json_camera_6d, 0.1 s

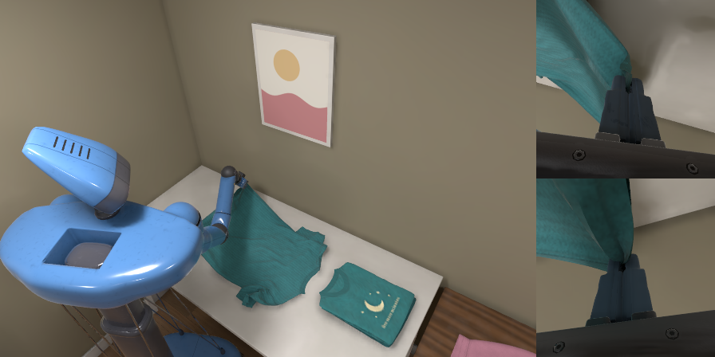R -133 38 2023, 27 29 92, -82 -43 38, 4. L -388 272 1772, 53 34 78, -74 -25 62, 4. Base. Camera 2286, -8 -77 -64
{"right": {"position": [-0.133, 0.038, 2.023], "rotation": [-0.503, 0.855, -0.121, -0.820, -0.429, 0.379], "gripper": 0.004}, "left": {"position": [-0.388, 0.272, 1.772], "rotation": [-0.404, 0.907, -0.118, -0.743, -0.250, 0.620], "gripper": 0.004}, "base": [0.000, 0.000, 0.000]}

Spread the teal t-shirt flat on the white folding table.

{"right": {"position": [-0.143, 0.052, 2.048], "rotation": [-0.507, 0.850, -0.140, -0.823, -0.430, 0.371], "gripper": 0.000}, "left": {"position": [-0.401, 0.288, 1.797], "rotation": [-0.449, 0.877, -0.172, -0.763, -0.276, 0.585], "gripper": 0.000}, "base": [0.000, 0.000, 0.000]}
